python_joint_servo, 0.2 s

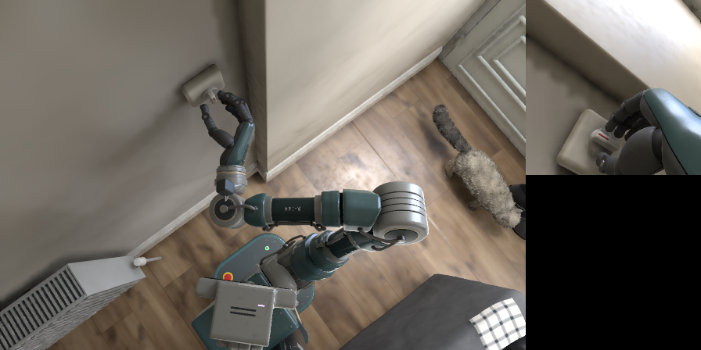R joints 5 142 40 133 66 -90 -168, 442 -218 1348, 100 1 -1, 1 -100 -1, 27, tips 15 24 124, 21 67 125, 4 67 125, -12 68 122, -28 68 109. Torso joints 606. Camera 159 -144 2137, 13 -8 -99, -59 -81 -1
arm.servo_j([0.089, 2.485, 0.698, 2.320, 1.153, -1.572, -2.939])
arm.gripper.move(0.027)
arm.move_thumb(0.015, 0.024, 0.124)
arm.move_index(0.021, 0.067, 0.125)
arm.move_middle(0.004, 0.067, 0.125)
arm.move_ring(-0.012, 0.068, 0.122)
arm.move_little(-0.028, 0.068, 0.109)
torso.move(0.606)

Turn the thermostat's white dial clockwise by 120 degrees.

arm.servo_j([0.053, 2.466, 0.729, 2.310, 1.134, -1.597, -2.951])
arm.gripper.move(0.019)
arm.move_thumb(0.015, 0.029, 0.124)
arm.move_index(0.021, 0.062, 0.125)
arm.move_middle(0.004, 0.062, 0.125)
arm.move_ring(-0.012, 0.063, 0.122)
arm.move_little(-0.028, 0.063, 0.109)
